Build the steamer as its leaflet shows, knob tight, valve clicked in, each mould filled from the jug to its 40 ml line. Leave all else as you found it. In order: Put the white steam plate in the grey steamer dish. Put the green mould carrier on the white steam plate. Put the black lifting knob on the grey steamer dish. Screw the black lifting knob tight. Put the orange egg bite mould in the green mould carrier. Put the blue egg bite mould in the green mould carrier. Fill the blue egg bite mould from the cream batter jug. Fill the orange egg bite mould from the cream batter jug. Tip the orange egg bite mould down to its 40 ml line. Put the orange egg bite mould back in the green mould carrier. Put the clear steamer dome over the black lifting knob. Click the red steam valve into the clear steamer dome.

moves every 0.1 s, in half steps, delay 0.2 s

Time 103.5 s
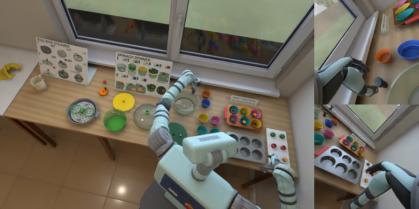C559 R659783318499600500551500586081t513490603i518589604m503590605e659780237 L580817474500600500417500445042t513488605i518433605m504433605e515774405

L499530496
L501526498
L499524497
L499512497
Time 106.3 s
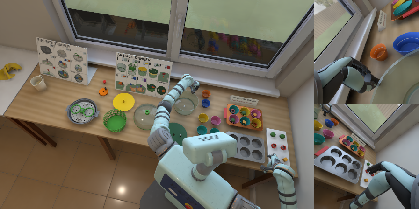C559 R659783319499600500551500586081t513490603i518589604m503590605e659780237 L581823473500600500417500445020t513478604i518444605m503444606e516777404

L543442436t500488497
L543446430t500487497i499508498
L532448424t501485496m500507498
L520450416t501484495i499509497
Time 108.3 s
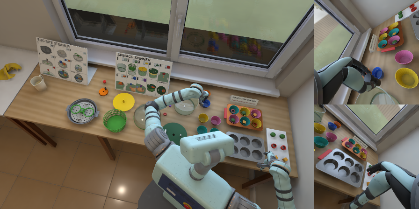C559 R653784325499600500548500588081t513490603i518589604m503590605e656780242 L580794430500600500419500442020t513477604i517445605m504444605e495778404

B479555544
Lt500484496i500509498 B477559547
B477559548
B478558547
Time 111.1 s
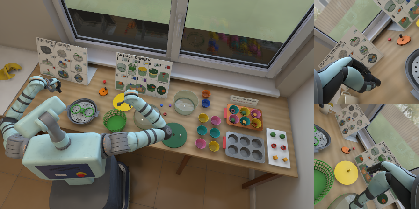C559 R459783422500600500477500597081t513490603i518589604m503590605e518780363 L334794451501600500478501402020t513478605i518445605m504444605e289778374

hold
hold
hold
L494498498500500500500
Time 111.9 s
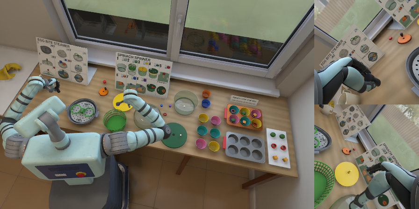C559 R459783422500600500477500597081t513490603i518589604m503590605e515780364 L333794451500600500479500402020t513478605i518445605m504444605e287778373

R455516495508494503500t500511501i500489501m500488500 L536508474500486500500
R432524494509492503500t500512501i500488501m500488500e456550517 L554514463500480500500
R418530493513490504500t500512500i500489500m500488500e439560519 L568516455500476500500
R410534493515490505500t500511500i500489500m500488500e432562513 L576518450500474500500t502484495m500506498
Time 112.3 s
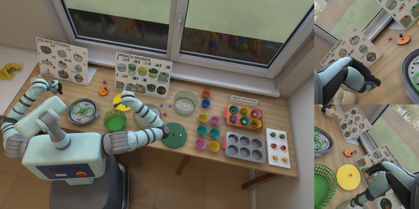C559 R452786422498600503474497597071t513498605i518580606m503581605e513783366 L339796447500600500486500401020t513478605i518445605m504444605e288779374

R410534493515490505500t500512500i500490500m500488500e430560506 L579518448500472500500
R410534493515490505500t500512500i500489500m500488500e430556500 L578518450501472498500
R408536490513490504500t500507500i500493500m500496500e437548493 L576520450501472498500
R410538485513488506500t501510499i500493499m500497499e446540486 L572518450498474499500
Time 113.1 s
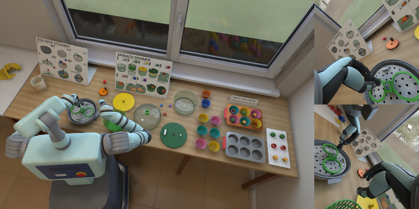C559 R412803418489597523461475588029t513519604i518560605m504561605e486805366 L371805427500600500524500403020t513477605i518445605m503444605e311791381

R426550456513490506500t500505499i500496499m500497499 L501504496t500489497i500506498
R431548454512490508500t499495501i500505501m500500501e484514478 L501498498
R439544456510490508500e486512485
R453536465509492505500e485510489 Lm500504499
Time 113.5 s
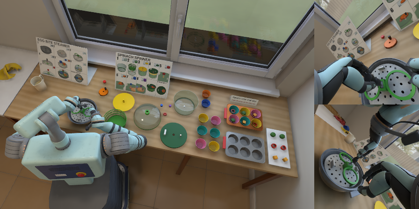C559 R393815409482593533456463581020t513524604i518555605m504558605e478812359 L372809426500600500526500403020t513478604i518444605m503444605e313793380

R466524476505494504500e488506492
R483510488e495500496
R496502494e500498500
hold
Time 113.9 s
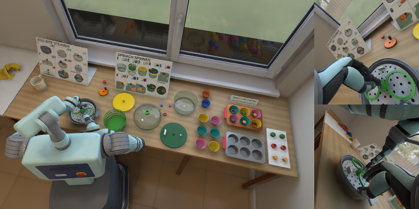C559 R385821404478591536453458578025t513521604i518559606m504559606e476813357 L372809427500600500526500403020t513477604i518444605m503444606e313793380

hold
R500496500502500501500
hold
R501498498 L499496497
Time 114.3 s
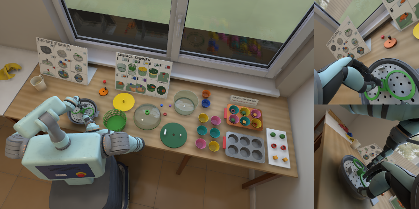C559 R385821404478591536453458578025t513521604i518559606m504559606e476813357 L372809427500600500526500403020t513477604i518444605m503444606e313793380

hold
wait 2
R499514496498502499500
R499530496
R499534496500502500500
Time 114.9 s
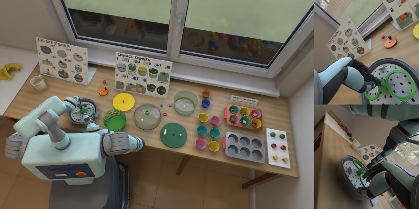C559 R385822404478591536453458578025t513521604i518559606m504559606e476813357 L372809427500600500526500403020t513477604i518444605m503444606e313793380

R499530496
R501516498
hold
hold
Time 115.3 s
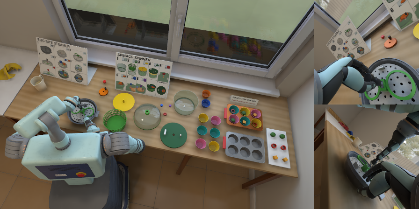C559 R385829403479591536454458578026t513521604i518559606m504559606e477814354 L372809427500600500526500403020t513477604i518444605m503444606e313793380

Rt500503500i500496500m500497500
Rt500505500i500494500m500494500
Rt500505500i500494500
Rt500504500i500494500m500494500
Rt500504500i500494500m500494500
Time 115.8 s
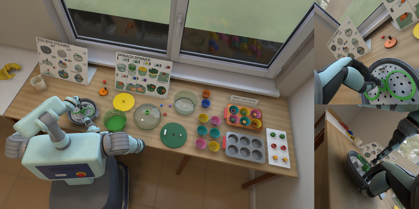C559 R385829403479591536454458578018t513524604i518554606m504555606e477814354 L372809427500600500526500403020t513477604i518444605m503444606e313793380

Rt500504500i500493499m500496499
Rt500504500i500499499m500500499
Rt500504500 Lt500490497m501505498
Rt500504500
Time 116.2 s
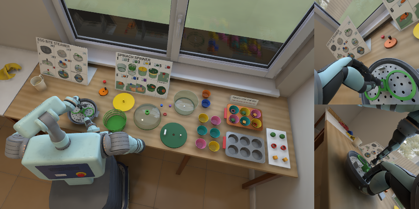C559 R385829403478591536454458578009t513529604i518549606m503550606e477814354 L372809427500600500526500403020t513477604i518444605m503444606e313793380

hold
Rt500507497i500493498m500497499
Rt501516493i499487495m500493497
Rt503522489i499483493m500491496
Ri499485494
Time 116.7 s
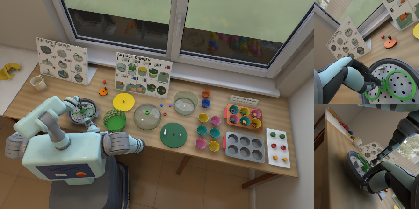C559 R385829403479591536454458579005t513532604i518549605m503550605e477814354 L372809427500600500526500403020t513478604i518445605m504444605e313793380

hold
Rm501494498
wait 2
L500498494502500501500
L501498492
L501498492501500503500
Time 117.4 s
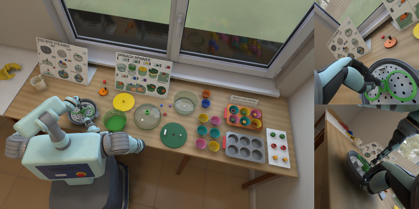C559 R385829403478591536454458578003t513533604i519548605m504549605e477814354 L372809426500600501526501403020t513478604i518445605m504444605e313793380

L503498492503500503500
L503502492
L499506496
L499508497
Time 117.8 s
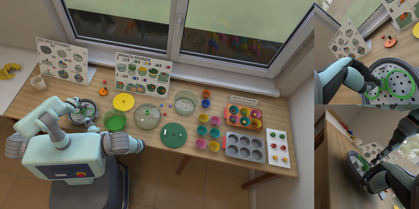C559 R385829403478591536454458578003t513533604i519548605m504549605e477814354 L372809425499600503526503403020t513478604i518445605m504444605e313793379

L501508498
L501508498
L501508498
L501506498
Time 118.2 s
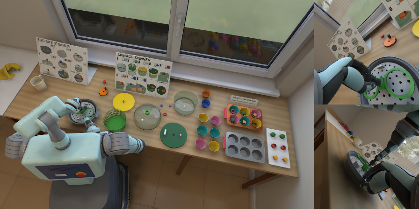C559 R385829403478591536454458578003t513533604i519548605m504549605e477814354 L372812425498600503526503403020t513478604i518445605m504444605e313794379

L501504498
L499502497
L499500496t501489497i499507498m500506498
L501500496t501488497
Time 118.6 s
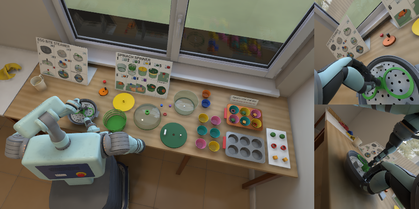C559 R385829403478591536454458578003t513532604i519547605m504549604e477814354 L372814425498600503526503403020t513478604i518444605m504444605e312794378

L501500498t501486497i499509498
Lt501485496i499510497m500507498
hold
L499500497500506500500
L499500496498546499500
L499500496497588501500
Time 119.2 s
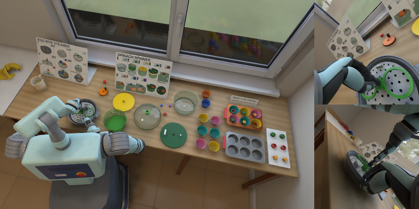C559 R385830403478591536454458578004t513532604i519547605m504549605e477814354 L372814425499600503526503403020t513477604i518445605m503444605e312794378

L499500496500608500500
L499500496501612498500
L499500496501612498500
L499500496498612499500
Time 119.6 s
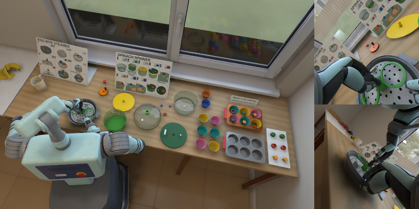C559 R385830403478591536454458578004t513532604i519547605m504549604e477814354 L372814425499600502472502404020t513477604i517445605m503444605e296783378

L499500497498612499500e485460512
L498500499499610497500
L500500500499610497500
L501500498501610498500
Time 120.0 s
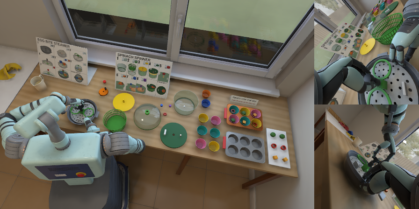C559 R385830403478591536454458578004t513532604i519547605m504548604e477814354 L372814424500600502410501457020t513477604i517445605m503444605e288772378

L501500498501612498500
L501500498498612499500
L503500499498612499500
L503500499500612500500
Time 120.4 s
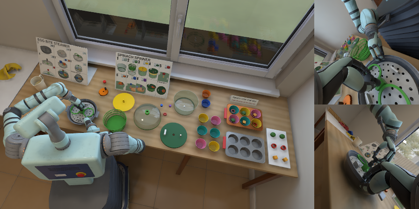C559 R385830403479591536454458578004t513532604i519547605m504548604e477814354 L371814424502600501407502538020t513478604i517445605m503445605e296769387

R501496498t504523489m500496498 L503500497500610500500
L503498497499602502500t499488497i500506498m501504498
L501498498499564502500t499496499i500502499m500501499
L501500496502514501500t499500500i500499500m500499500
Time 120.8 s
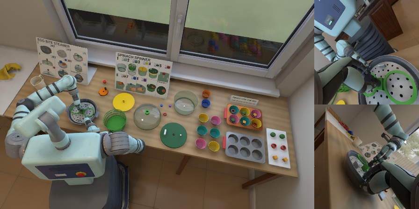C559 R385830403479591536454458578004t513532604i519547605m504548604e477814354 L371814425503600498466503594020t514478604i517445604m503446605e314764398

L502500494504458501500t500501500i500498500m500498500
L501498496505412504500t500501500i500498500m500498500
L499498496503390503500t500501499i500497500m500497500
L499498496502386501500t500504499i500494500m500493500
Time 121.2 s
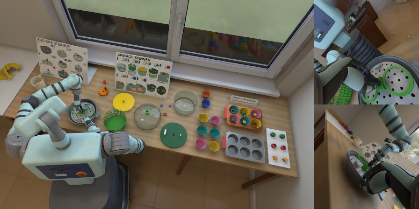C559 R385830403478591536454458578003t514532604i519547605m504549604e477814354 L372814424501600499478501598024t514481605i517444604m503444605e317763399

L501498498501386498500t500505500i500494501m500492501
L503496499501386498500m500494500e428522444
L502496501501386498500t500502500
L502496501501386498500i500499500
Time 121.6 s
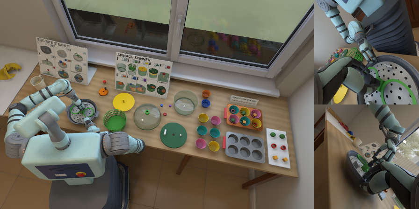C559 R385829403478591536454458578003t514532604i519547605m504549604e477814354 L372814424499600501413499549034t513485604i517438605m503438605e300768390

L503496499501386498500i500499500e463504466
L503496497501386498500
L503496499503386499500e506530487
L502496501502386501500
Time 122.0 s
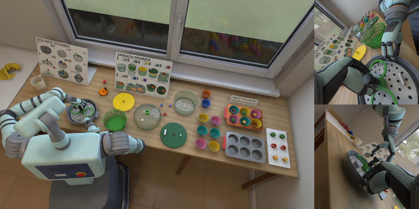C559 R385830403478591536454458578003t514532604i519547605m504549604e477814354 L372815424498600499410498456038t513486604i518436605m503435605e288770379

L502496501502386501500
L502496501502386501500t499498500i500503500m500502500
L502496501502386501500t499495500i500505500m500505500
L501496498501394503500i500505500
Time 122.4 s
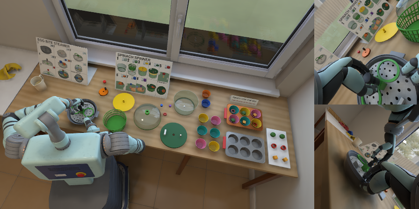C559 R384829403478591536454458578003t514532604i519547605m504549604e477814354 L372815425499600498465498406038t513486604i518436605m503435605e293777380

L503494499503436503500t500496500i500505500m500505500
L503494499503478503500t500497500i500505500m500504500
Lt500497500i500505500m500504500
Lt500497500i500501500m500504500
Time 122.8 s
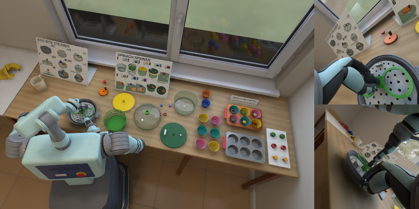C559 R385830403478591536454458578003t514532604i519547605m504549604e477814354 L372814425501600499534499406028t512482604i517441605m503440605e309784385

Lt500497500m500505500
Lt500501500i500502499m501500500
L501498496t501495499i500507498m501501499
L501500496t501489498i500510498m500503499
Lm500504499
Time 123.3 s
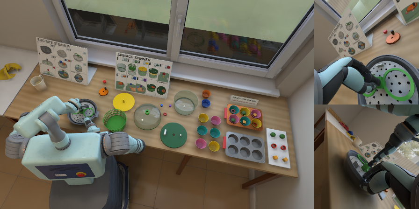C559 R385830403478591536454458578003t514532604i519547605m504549604e477814354 L372814425500600499536500407024t513480604i518443605m503444605e309785385

Lt501488497i499510497
Lt501487496i499511496m500505498
Lt501486496i499512496
L501498496498524499500
L501498496498570499500
L500498494500604500500
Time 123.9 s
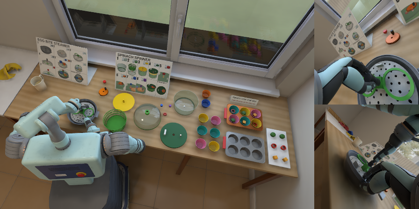C559 R385830403478591536454458578003t514532604i519547605m504549604e477814354 L372814425500600499536500407020t513478604i518445605m503445605e309785385

L500498494501614498500
L500498494501616498500
L502498494501616498500
L501498496501616498500
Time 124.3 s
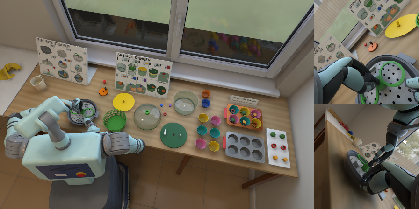C559 R385830403478591536454458578004t514532604i519547605m504549604e477814354 L372814424499600499470499404020t512478604i518445605m503444605e295778380

L499498496498614499500
L499498497498612499500e517482525
L501498498499612497500
L501498496501614498500
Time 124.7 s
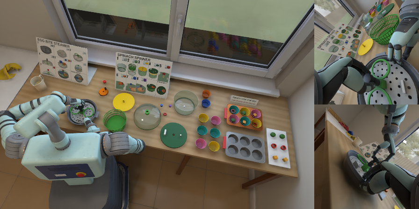C559 R385830403478591536454458578003t514532604i519547605m504548604e477814354 L372814424498600500408498461020t511478604i518445605m503444605e288768380

L499498496500616500500t503485496i500510497
L501498496500614500500
L501498496500614500500
L499498496501614503500
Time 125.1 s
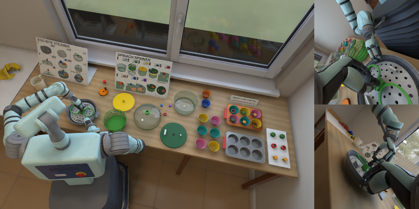C559 R384830403479591536454458578003t514532604i519547605m504549604e477814354 L371814424500600501410500544020t512479604i518446605m503445605e298767389

L499498497501616503500
L501498498501590503500t501492498i499504499m500501499
L501498498501542503500t499500500i499500500m500499500
L499498496499484502500t499501500i500499500
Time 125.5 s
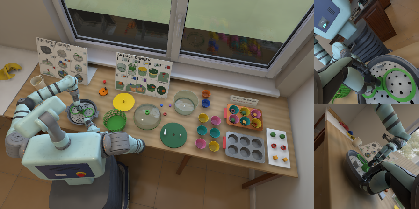C559 R385830403478591536454458578003t514532604i519547605m504549604e477814354 L371814424501600500475500597020t513480604i518446605m503446604e315762399

L499498496499428502500t499501500i501499500m500498500
L501498498501394503500t499501500i501498500m500497500
L501498498501384503500t500501500i500497500m500496500
L501498498500382500500t500505500i500492500m500492501
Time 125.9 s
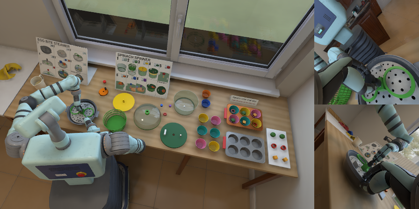C559 R385830403478591536454458578003t514532604i519547605m504549604e477814354 L372814424500600500468500595025t513483604i518445605m503445604e314763398

L501498498501382498500
L500496500500382500500t500503500i500495500
L500496500500382500500t500499500e442502453
L500496500503384499500i499499500m501499500
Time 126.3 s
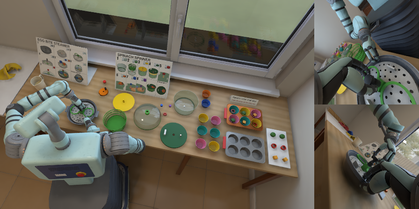C559 R385829403478591536454458578003t514532604i519547605m504549604e477814354 L372815424499600500407499536036t512487605i518438605m503438605e297767388

L503496499503384499500
L503496497503384499500e500528487
L503496499503382499500
L501496503502382501500
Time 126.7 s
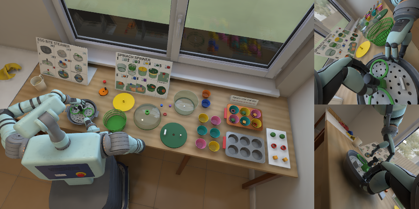C559 R384829403478591536454458578003t514532604i519547605m504549604e477814354 L372815424499600499413498450037t513486605i518436605m503436605e287767380

L501494503502382501500
L500494500504384501500t500495500i500505500m500505500
L500494500503392503500
L500494500503410503500t500495500m500505500
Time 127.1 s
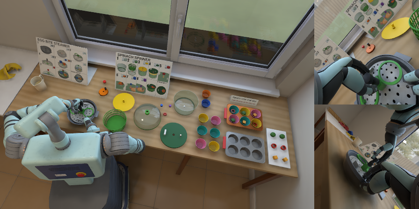C559 R385829403479591536454458578003t514532604i519547605m504549604e477814354 L372815424501600498484498401037t513486605i517436605m504436605e296776383

L502494501503450503500t500495500i500504500m500505500
Lt500496500i500499500m500505500
Lt500495500i500499500m499500500
Lt500499500i500501500m500501500
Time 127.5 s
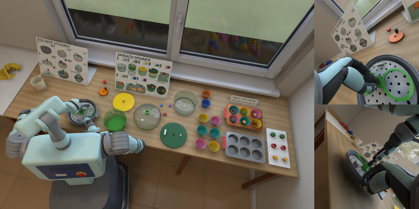C559 R385830403478591536454458578003t514532604i519547605m504549604e477814354 L372814425501600499546499411025t513480605i517441605m504442605e310781389

L499496496500512500500t500495499i500505500m500503499e489498494
Ri498486494 L499498497500552500500t500493498i500506499e456494481
L499498497500590500500t501492498i500506499m500504499
L501498498500610500500t500491497i500507498
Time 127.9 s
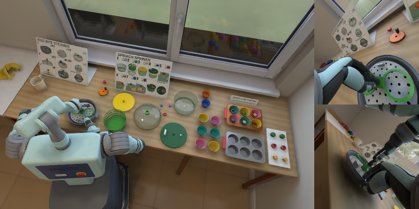C559 R385829403478591536454458578003t514532604i519547605m504549604e477814354 L372814425500600499543499409023t513478605i518441605m503442606e309781388

L501496498500618500500t500489497i500507498m500504499
L501496498501620498500t500488497i500508498
L501498498501618498500t501486496i500509498m501505498
L501496498501618498500m501506498
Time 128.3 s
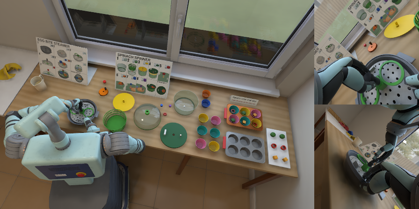C559 R384830403478591536454458578003t514532604i519547605m504549604e477814354 L371814424499600499457498410021t513477604i518443605m503443605e290772380

L500496500499618497500
L502496501499616497500
L502496501501616498500
L503496499500618500500
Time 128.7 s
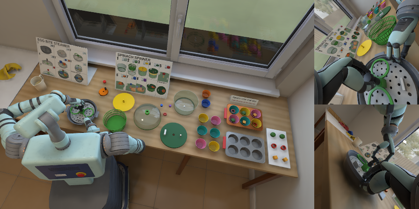C559 R385830403478591536454458578003t514532604i519547605m504549604e477814354 L371814424499600499406498466021t513477604i518443605m504443605e287765381

L503496497500620500500
L504496495500620500500
L504496495500618500500
L503496497501618503500
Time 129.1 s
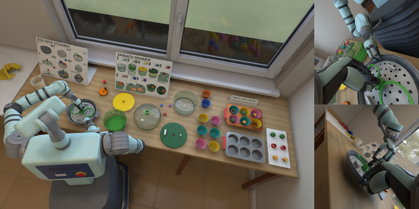C559 R384830403479591536454458578003t514532604i519547605m504549604e477814354 L371814425500600500414500551020t513477604i518443605m504444605e299764391

L501496496501612503500t500488497i499506498m500503499
L501496496501570503500t500496499i500502499m500501499
L501496496501516503500t500501500i500499500m500499500
L499496496501456503500i500499500m500498500
